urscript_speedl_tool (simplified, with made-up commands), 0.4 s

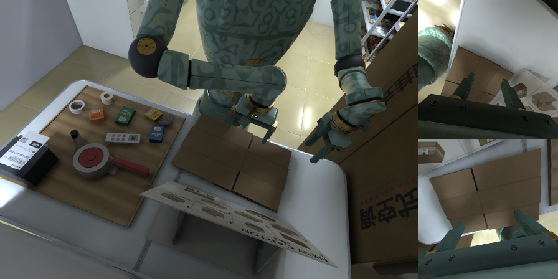R 189 552 414, 0 100 0, -92 0 39, 110. L 401 561 365, -19 98 -11, -10 -13 -99, 59. Base. Camera 723, 10 82 56, 99 -12 0

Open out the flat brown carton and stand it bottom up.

right: speedl(in_tool([0.000, 0.000, 0.080, 0.00, 0.00, 0.00]), a=5)
right: rq_move(0)
left: speedl(in_tool([0.014, -0.011, 0.079, 0.01, 0.00, 0.00]), a=5)
left: rq_move(118)
set_base([0.000, 0.000, 0.000])
